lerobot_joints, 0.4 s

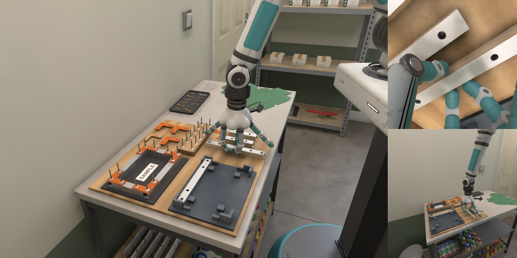R joints 3 37 123 1 20 -72, 480 -23 30, 0 0 -100, 38 93 0, 25, tips 0 -20 146, 112 -37 130, 12 17 147, -12 17 146, -112 -37 130. Torso joints 775. Base. Camera 576 779 560, 4 -87 -50, -100 -3 -3
{"j1.pos": 3.3, "j2.pos": 37.4, "j3.pos": 122.7, "j4.pos": 0.5, "j5.pos": 20.1, "j6.pos": -71.7, "grip.pos": 16, "thumb_x.pos": 0.0, "thumb_y.pos": -20.2, "thumb_z.pos": 146.3, "index_x.pos": 112.1, "index_y.pos": -36.6, "index_z.pos": 129.9, "middle_x.pos": 11.7, "middle_y.pos": 16.7, "middle_z.pos": 146.7, "ring_x.pos": -12.1, "ring_y.pos": 16.7, "ring_z.pos": 146.1, "little_x.pos": -112.1, "little_y.pos": -36.6, "little_z.pos": 129.9, "t1.pos": 775.2, "forward.pos": 0.0, "left.pos": 0.0, "turn_left.pos": 0.0}

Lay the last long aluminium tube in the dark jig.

{"j1.pos": 3.3, "j2.pos": 37.4, "j3.pos": 122.7, "j4.pos": 0.5, "j5.pos": 20.1, "j6.pos": -71.7, "grip.pos": 4, "thumb_x.pos": 0.0, "thumb_y.pos": -14.5, "thumb_z.pos": 144.5, "index_x.pos": 111.8, "index_y.pos": -36.2, "index_z.pos": 130.1, "middle_x.pos": 8.2, "middle_y.pos": 11.0, "middle_z.pos": 144.9, "ring_x.pos": -9.5, "ring_y.pos": 12.8, "ring_z.pos": 145.0, "little_x.pos": -111.8, "little_y.pos": -36.2, "little_z.pos": 130.1, "t1.pos": 775.2, "forward.pos": -0.3, "left.pos": -0.2, "turn_left.pos": 0.0}
